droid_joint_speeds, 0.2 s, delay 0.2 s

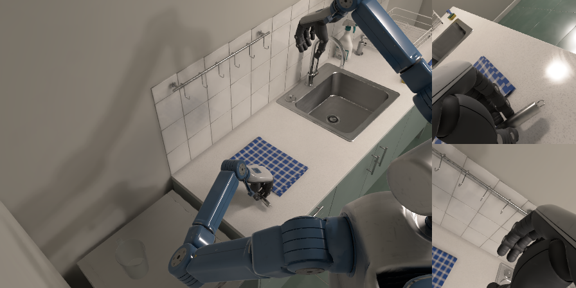R joints 91 0 -47 53 59 -87 3, 910 112 615, -1 0 -100, 76 65 -1, 50, tips 22 31 176, 30 102 178, 6 103 178, -18 103 173, -39 106 155. L joints 14 45 -24 100 68 -63 -39, 647 309 40, 0 0 -100, -54 84 0, 14, tips 23 -48 176, 31 -84 178, 6 -83 177, -17 -81 173, -39 -81 155. Torso joints 623. Camera -367 419 1425, 70 5 -72, 1 -100 -6

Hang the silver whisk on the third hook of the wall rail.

[0.00, 0.00, 0.00, -0.01, 0.00, 0.00, 0.00, 0.63, 0.000, 0.000, 0.000, 0.000, 0.000, 0.000, 0.000, 0.000, 0.000, 0.000, 0.000, 0.000, 0.000, 0.000, 0.000, -0.11, 0.11, 0.33, 0.30, -0.16, 0.22, 0.54, 1.00, 0.000, 0.000, 0.000, 0.000, 0.000, 0.000, 0.000, 0.000, 0.000, 0.000, 0.000, 0.000, 0.000, 0.000, 0.000, -0.001]
